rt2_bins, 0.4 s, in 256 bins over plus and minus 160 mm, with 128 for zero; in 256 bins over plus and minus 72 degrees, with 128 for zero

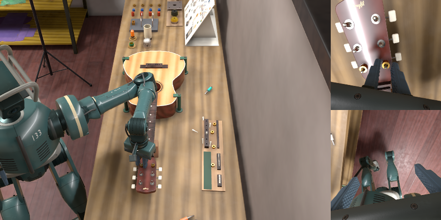R 324 -140 1132, 0 0 -100, 0 -100 0, 110. L 302 384 904, 0 0 -100, -81 -58 0, 21. Base. Camera 1218 15 2132, -64 34 -69, 48 88 -2

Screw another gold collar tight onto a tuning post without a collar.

0 128 128 128 128 128 128 0 136 155 153 128 128 154 206 128 128 128
